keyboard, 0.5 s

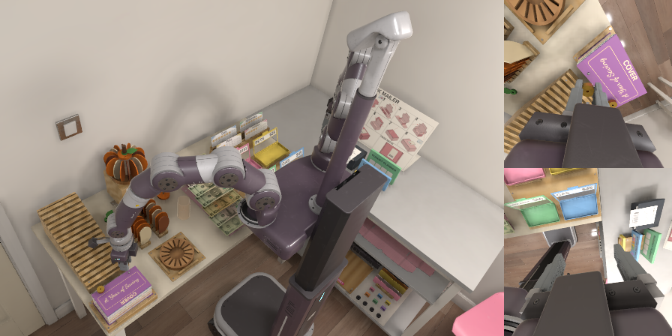R 488 1063 1341, 0 100 0, 71 0 70, 94. L -269 1276 734, 1 100 0, -7 0 -100, 22. Base. Camera 1434, 9 71 70, 99 -13 0

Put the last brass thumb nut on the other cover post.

R> d1 s1 L> f11 x22
